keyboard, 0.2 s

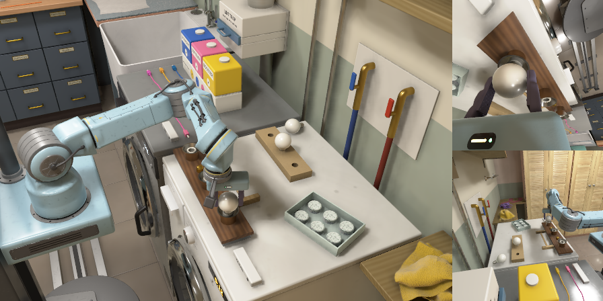R -22 784 798, 0 100 0, -100 0 -4, 52. Base. Camera 883, 0 61 79, 100 0 0

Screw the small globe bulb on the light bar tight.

> x6
